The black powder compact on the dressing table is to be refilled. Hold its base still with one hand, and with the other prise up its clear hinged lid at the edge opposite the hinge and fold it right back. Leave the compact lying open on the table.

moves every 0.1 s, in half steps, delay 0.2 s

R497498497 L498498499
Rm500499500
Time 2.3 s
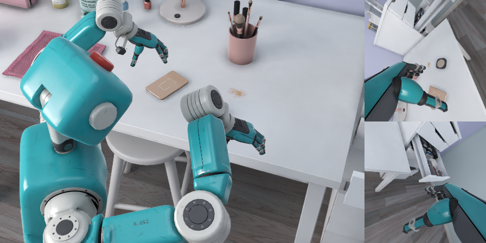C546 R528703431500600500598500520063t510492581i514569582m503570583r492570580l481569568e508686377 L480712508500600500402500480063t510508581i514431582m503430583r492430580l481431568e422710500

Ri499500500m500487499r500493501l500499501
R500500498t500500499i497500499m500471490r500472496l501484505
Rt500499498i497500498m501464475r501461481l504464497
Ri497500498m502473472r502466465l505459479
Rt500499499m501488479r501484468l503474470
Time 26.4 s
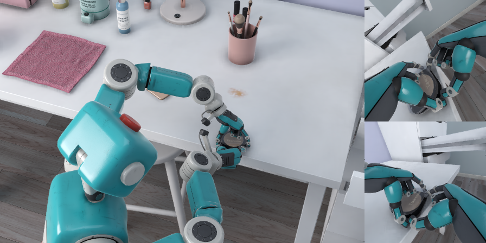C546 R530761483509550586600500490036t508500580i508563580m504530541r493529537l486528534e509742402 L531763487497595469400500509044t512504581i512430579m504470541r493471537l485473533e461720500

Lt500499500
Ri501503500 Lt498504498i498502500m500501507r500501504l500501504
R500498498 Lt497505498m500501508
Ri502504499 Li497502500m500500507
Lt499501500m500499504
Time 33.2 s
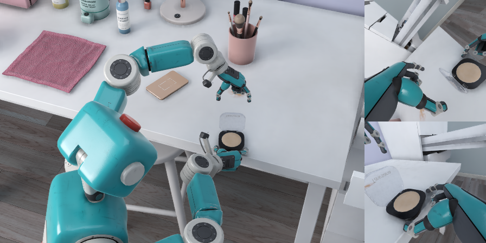C546 R530763483508550586600500491045t511493580i511568580m504530542r494527537l486527534e508744402 L532741505500600493400500509047t510507580i510431580m504471549r494474543l486474539e463713497

Rt498500500i499498498m500499507r500499506l500499505 L495498495
Rt499506501i500494501 L489502480504500501500
Rt499515502i500487502m500499504r500500503l500500502 L484506465508500500500e481502506
Rt501523501i501480501m500500498r500501499l501500499 L480512457510500498500
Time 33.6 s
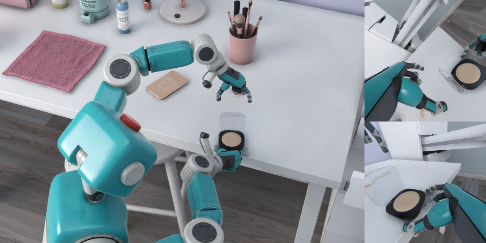C546 R530763483508550586600500491045t511493580i510567580m504529545r494526540l486526537e508744402 L532741505500600494400500509047t510507580i510430580m504471549r494474543l486474539e462712497

Ri501480501m500500498r500500498 L478516458508500498500
Ri501480500m500500498r500500498l501500498 L480520466506500501500
Rm500500498 L485524479506500501500
Rt500520500i501479500r500500498 L490522490
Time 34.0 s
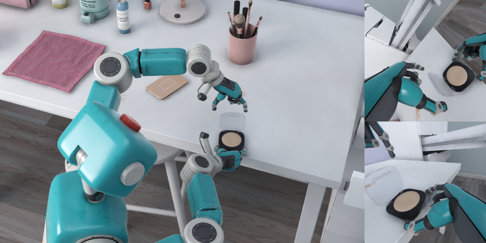C546 R530763483508550586600500491042t511496581i510566581m504529546r494526541l486526537e509744402 L528744497500600500400500509047t510507580i510430580m504471549r494474543l486474539e456713499

Rm500500498l500500498 L493514497504500499500
L496506499
hold
Rm500500498r499501499l500501499
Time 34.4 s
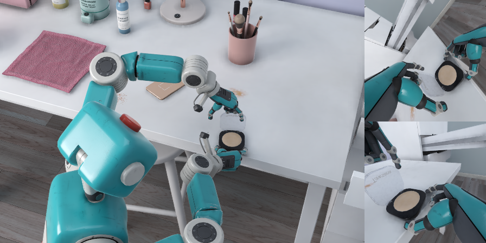C546 R530763483508550586600500491041t511496581i511566581m504529543r494526539l486526535e509744402 L526748496500600503400500509047t510507580i510430580m504471549r494474543l486474539e455714499

hold
L498500499
L497500503
L497498507
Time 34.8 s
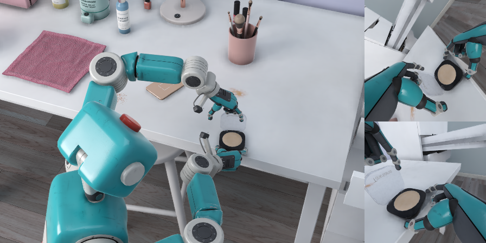C546 R530763483508550586600500491041t511497581i511567581m504529542r493527538l486527534e509744402 L527748496500600503400500509047t510507580i510430580m504471549r494474543l486474539e455714499

L498498509
L498498509
L498498509
L498500509
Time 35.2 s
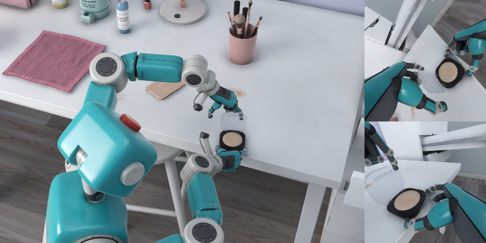C546 R530763483508550586600500491041t511497581i511567581m504529541r493527538l486527534e509744402 L527748498500600503400500509047t510507580i510430580m504471549r494474543l486474539e455714500

Rt499517500m500501500r500501499l500501500 L498500509
L498500509
L498500509
L498500509
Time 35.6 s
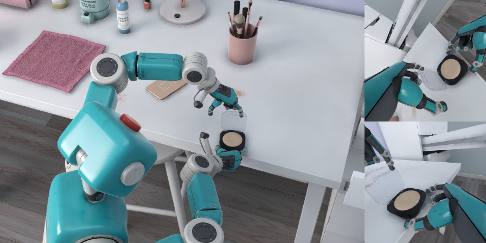C546 R530763483508550586600500491041t511497581i511567581m504529541r493528537l486528534e509744402 L527749500500600503400500509047t510507580i510430580m504471549r494474543l486474539e455715500

Ri501477500 L498500509
L498502509
L498502509
L500502508
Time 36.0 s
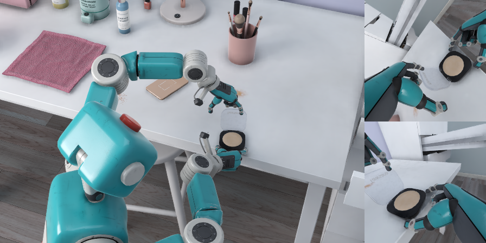C546 R530763483508550586600500491041t511497581i511567581m504530541r493528537l486528534e509744402 L527749503500600503400500509047t510507580i510430580m504471549r494474543l486474539e456716500

L499502506
L497502505
hold
hold
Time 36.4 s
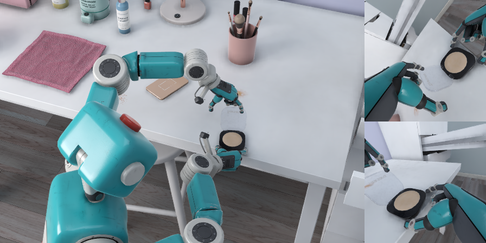C546 R530763483508550586600500491042t511497581i511567581m504530541r493528537l486528534e509744402 L527750505500600503400500509047t510507580i510430580m504471549r494474543l486474539e456716500

hold
Rt499509501i500488502 L499496488
Rt500501500i500500501 L499494480
Rt500501500i500500501 L502496473
Rt500501500i500499500 L503498470
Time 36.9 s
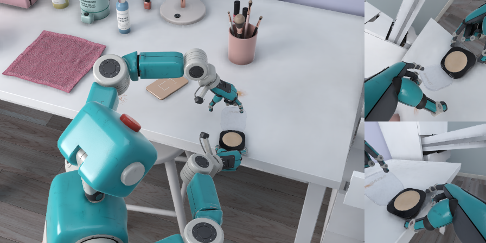C546 R530763483508550586600500491043t511496581i510568581m504530541r493528537l486528534e509744402 L527750503500600503400500509047t510507580i510430580m504471549r494474543l486474539e456716500

L501498479
Ri500498500 L498498490
Rm500500501r500500501
hold
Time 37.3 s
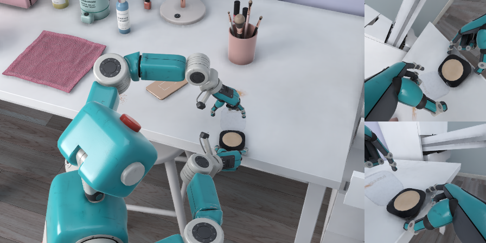C546 R530763483508550586600500491044t511495581i511568581m504530541r493528537l486528534e509744402 L528750500500600503400500509047t510507580i510430580m504471549r494474543l486474539e457715499

Rt499498499i500501499m500499506r500499505l501498505
Rt498497498i499501499 L497498497
Rt498497498m500499505r500499503l500499504
Rt499498499m500500503r500500501l500500502
Rt500500501r500500501
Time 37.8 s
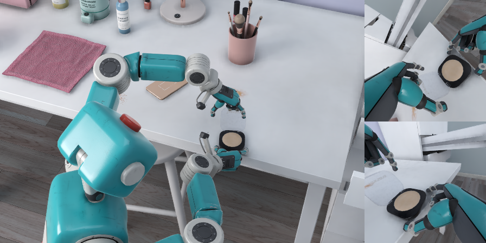C546 R530763483508550586600500491046t510493580i510569580m504528547r493527542l486526538e509744402 L528749500500600503400500509047t510507580i510430580m504471549r494474543l486474539e457715499

hold
Rr500500501
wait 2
R498496490 L499498494
R496494481t500500499 L499500488
R495490470 L500502482
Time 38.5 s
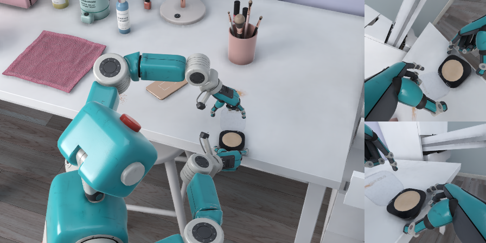C546 R530763483508550586600500491047t510492580i510569580m504528549r493527543l486526539e509744401 L528749500500600503400500509047t510507580i510430580m504471549r494474543l486474539e457714499

R495484462 L500506475502500500500
R499476453 L501510469504500499500
R504468448 L502516465
R508464445 L504520464502500500500
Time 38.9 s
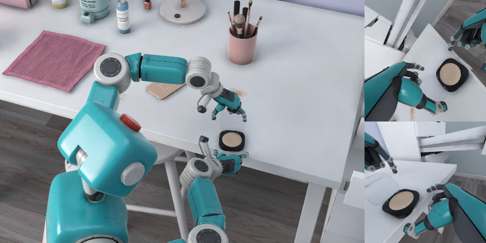C546 R530761477508550586600500491047t510492579i510569580m504528549r493527543l486526539e512742394 L529751496500600504400500509047t510507580i510430580m504471549r494474543l486474539e457713499

R511464448 L503526467
R510468457 L500526473
R509472467 L497524480
R506484480 L497516488
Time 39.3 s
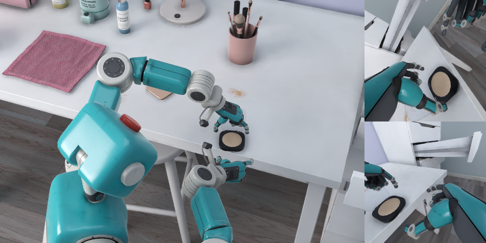C546 R532754466508550586600500491047t510492579i510569580m504528549r493527543l486526539e515738384 L530756489500600505400500509047t510507580i510430580m504471549r494474543l486474539e460712497

hold
hold
hold
hold
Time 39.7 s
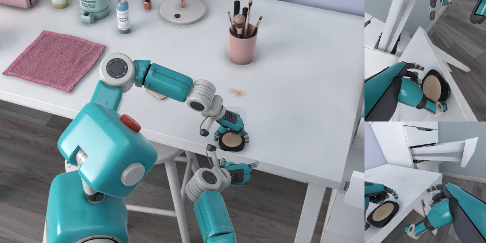C546 R533751463508550586600500491047t510492579i510569580m504528549r493527543l486526539e515737382 L530758487501600505400500509047t510507580i510430580m504471549r494474543l486474539e460712497

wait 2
L498506499500502500500
L500514498500504500500
L500516498
L498514499
L498510499
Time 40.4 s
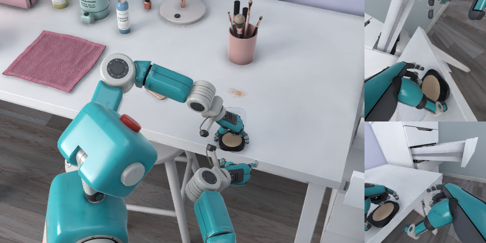C546 R533751463508550586600500491047t510492579i510569580m504528549r493527543l486526539e515737382 L531761487501600505401500511047t510507580i510430580m504471549r494474543l486474539e461713498

L498506499
hold
hold
Lt500498499i500504498
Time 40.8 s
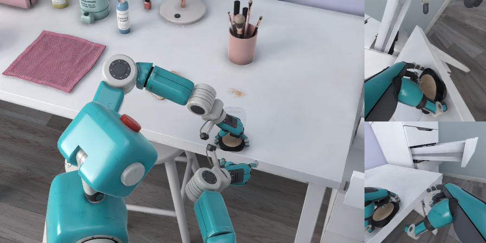C546 R533751463508550586600500491047t510492579i510569580m504528549r493527543l486526539e515737382 L531763488501600505401500511047t510507580i510430580m504471549r494474543l486474539e461714498

Lt500495498i500505498
Lt500494501i500506501m500500499
Lt500489503i500510503m500500498r500500498l500500498
Lt500487503i500515503l501500498
